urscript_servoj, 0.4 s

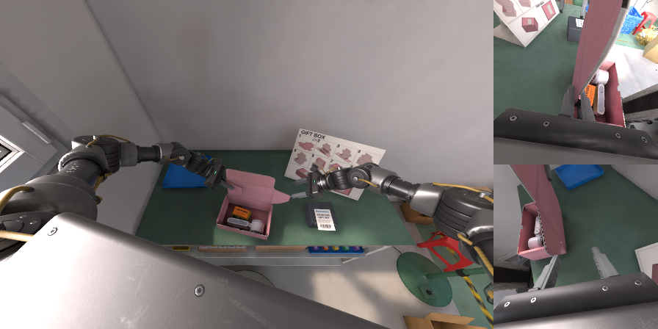R joints 68 27 -103 71 -30 24 45, 560 -78 959, -4 73 -69, 100 5 -1, 60. L joints 59 48 -96 85 -29 26 37, 494 208 957, 3 -79 -61, -100 -4 1, 7. Torso joints 935. Base. Camera 125 23 1625, 60 18 -78, 29 -96 0
servoj([1.1855, 0.4651, -1.7989, 1.2405, -0.5323, 0.4156, 0.7859]) # right
rq_move(117) # right
servoj([1.0240, 0.8439, -1.6682, 1.4831, -0.5001, 0.4463, 0.6524]) # left
rq_move(239) # left
set_torso([0.935])
set_base([0.000, 0.000, 0.0000])

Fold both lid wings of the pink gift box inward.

servoj([1.1648, 0.4891, -1.8030, 1.4281, -0.4944, 0.2483, 0.8568]) # right
rq_move(94) # right
servoj([1.0223, 0.8456, -1.6672, 1.4860, -0.4957, 0.4390, 0.6526]) # left
rq_move(255) # left
